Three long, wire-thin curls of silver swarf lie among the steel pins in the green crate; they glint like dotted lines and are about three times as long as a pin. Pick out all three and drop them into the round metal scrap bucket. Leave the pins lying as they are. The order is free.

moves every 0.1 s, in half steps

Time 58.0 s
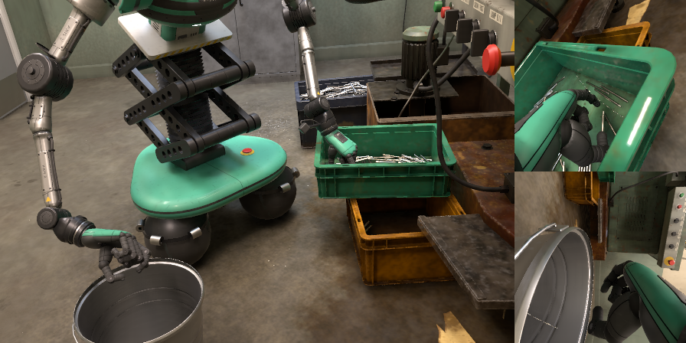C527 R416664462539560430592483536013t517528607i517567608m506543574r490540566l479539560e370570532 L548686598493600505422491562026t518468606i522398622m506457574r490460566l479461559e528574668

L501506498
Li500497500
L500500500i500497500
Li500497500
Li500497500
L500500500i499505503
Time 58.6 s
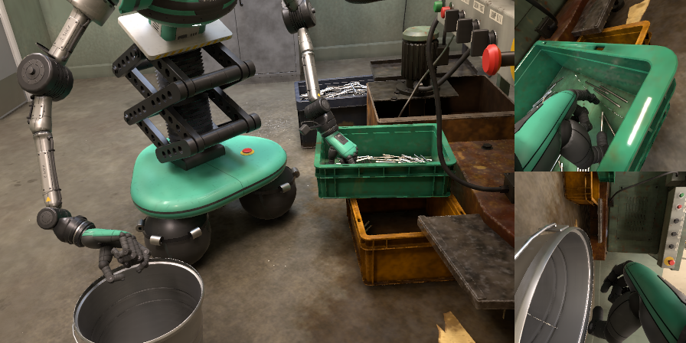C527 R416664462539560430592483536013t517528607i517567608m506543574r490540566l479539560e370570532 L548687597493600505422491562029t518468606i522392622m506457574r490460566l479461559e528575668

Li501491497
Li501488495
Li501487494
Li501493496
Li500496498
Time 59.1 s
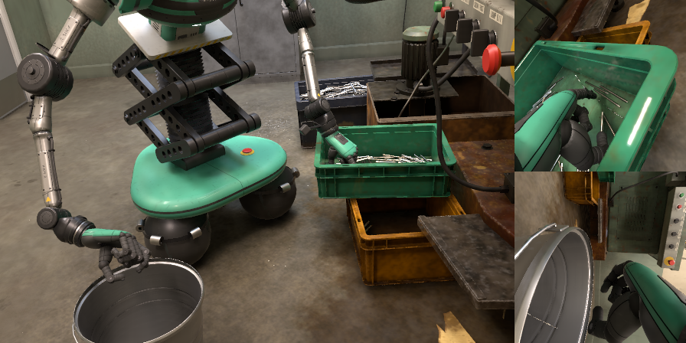C527 R416664462539559430592483536013t517528607i517567608m506543574r490540566l479539560e370570532 L548687597493600505422491562035t518468606i523379616m506457574r490460566l479461559e528575668

hold
hold
Li500498499
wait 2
L500508500
L500514503
L500516503
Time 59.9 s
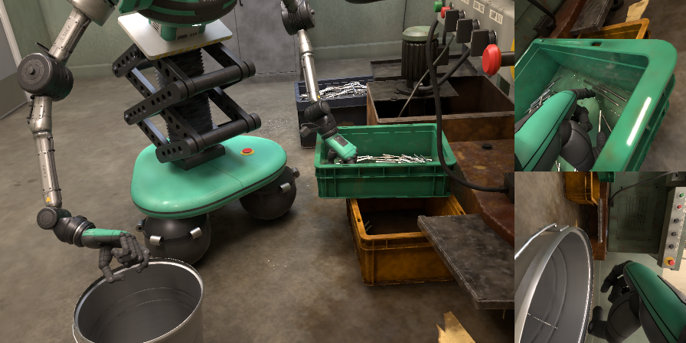C527 R416664462539560430592483536013t517528607i517567608m506543574r490540566l479539560e370570532 L548689598493600505422491562037t518468606i523376615m506457574r490460566l479461559e527576667

L502514501
L501512498
L501508498
L500504500
hold
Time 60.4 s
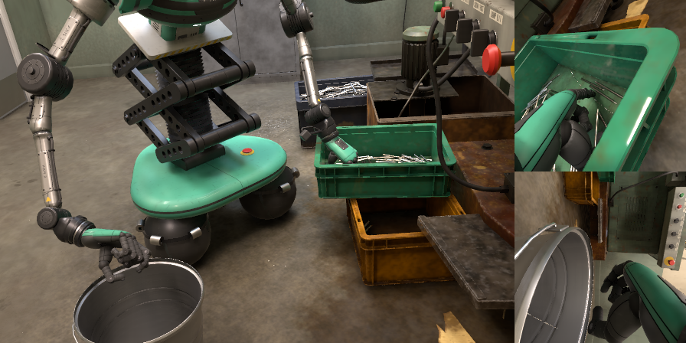C527 R416664462539560430592483536013t517528607i517567608m506543574r490540566l479539560e370570532 L548692597493600505422491562037t518468606i523376615m506457574r490460566l479461559e526577665

hold
hold
L508490496
L522482491
R500498500 L550482480
L571486471e547492473
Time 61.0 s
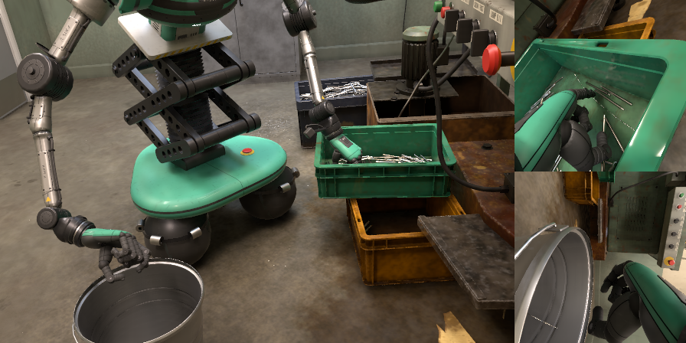C527 R416664462539559430592483536013t517528607i517567608m506543574r490540566l479539560e370570532 L553689595493600505422491562037t518468606i523376615m506457574r490460566l479461559e529576664

L581492468e549496464
L573502469e537502460
L548510479
L527512487
L510514497
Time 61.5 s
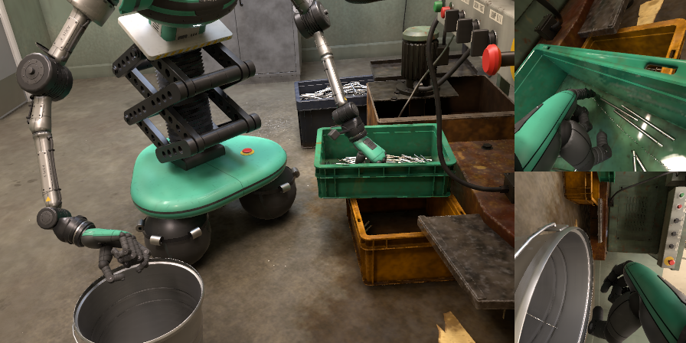C527 R416664461539560430592483536013t517528607i517567608m506543574r490540566l479539560e369570532 L568690589492600505422491562037t518468606i523376615m506457574r490460566l479461559e537577656

L503512500
hold
L500502500
hold
hold
L500500503
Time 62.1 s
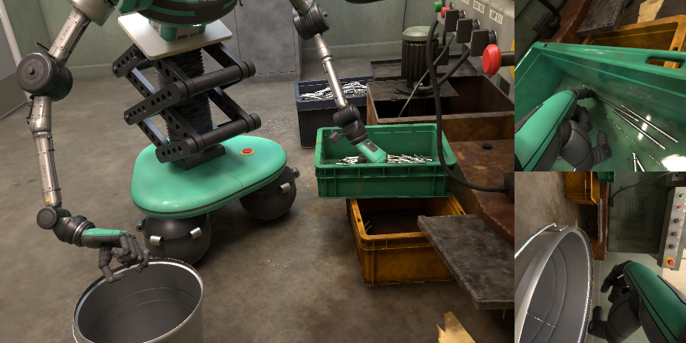C527 R416664462539560430592483536013t517528607i517567608m506543574r490540566l479539560e369570532 L569692589493600505422491562037t518468606i523376615m506457574r490460566l479461559e536578654

L502502507i501501501
L504502515
L505500524i501502501
L507500528i500503502
L509500529i499503501
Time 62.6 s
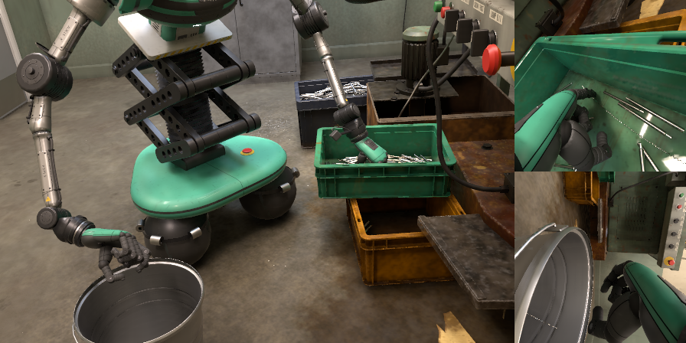C527 R416664462539559430592483536013t517528607i517567608m506543574r490540566l479539560e369570532 L570692593493600505422491562037t518468606i524376615m506457574r490460566l479461559e536577657

L507502525i498503501
L504502518i497502501
L503502510i497501501
Li498504503
hold
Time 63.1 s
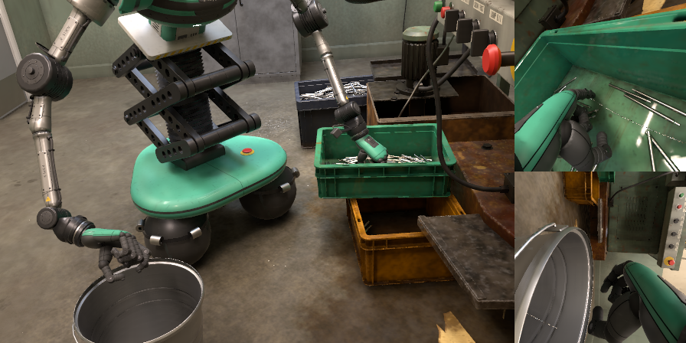C527 R416664462539559430592483536013t517528607i517567608m506543574r490540566l479539560e369570532 L571692597493600505422492562036t518468606i521377615m506457574r490460566l479461559e536576659

Li502503502
L499500502i503501500
L497492500i505498498
L495482496i505495496
L489468494i502495496
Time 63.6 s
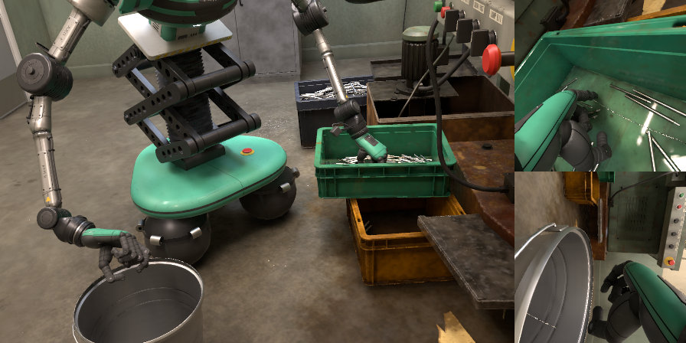C527 R416664462539560430592483536013t517528607i517567608m506543574r490540566l479539560e369570532 L571690597493600505422491562035t518468606i526379617m506457574r490460566l479461559e537575660

L485456494i499495496
L482460494i497496497
L484470495i498497498
L488484499i499497498
hold
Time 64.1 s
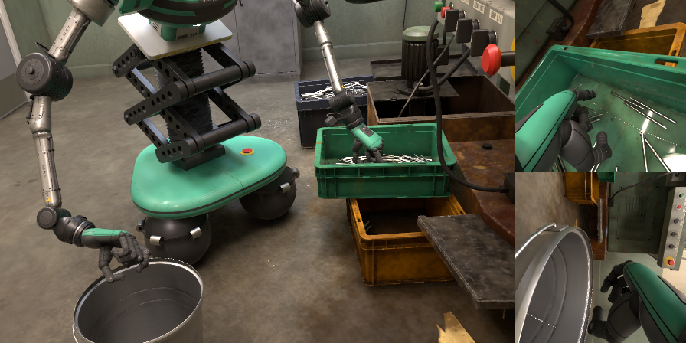C527 R416664462539559430592483536013t517528607i517567608m506543574r490540566l479539560e369570532 L567682596493600505422491562036t518468606i524377616m506457574r490460566l479461559e539570665

Li500498499
Li500499499
hold
L498500499e482510504
Le456522509
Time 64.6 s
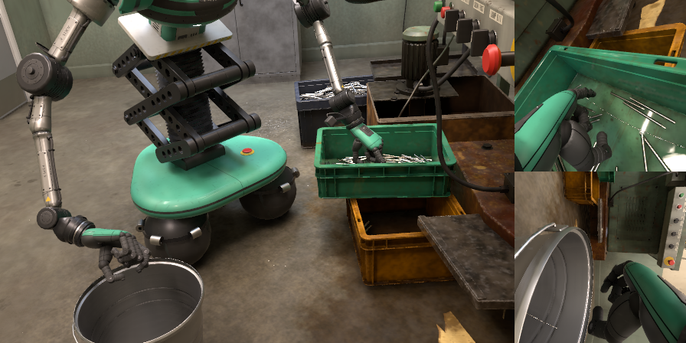C527 R416664462539559430592483536013t517528607i517567608m506543574r490540566l479539560e369570532 L567682596493600505422491562037t518468606i524376615m506457574r490460566l479461559e537571666

L498500499e440530510
Le436530505
Le433530500
Le430530493
L500500500e430530487
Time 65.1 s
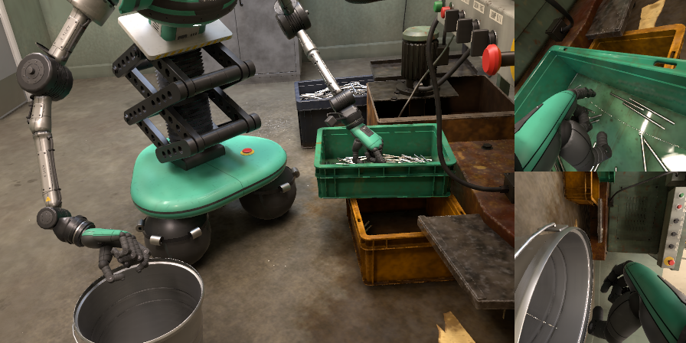C527 R416664462539559430592483536013t517528607i517567608m506543574r490540566l479539560e370570532 L567682595492600505422491562037t518468606i524376615m506457574r490460566l479461559e521578666

Le432530481
Le431528476
L502498501e431526469
Le433524460
Le434522451
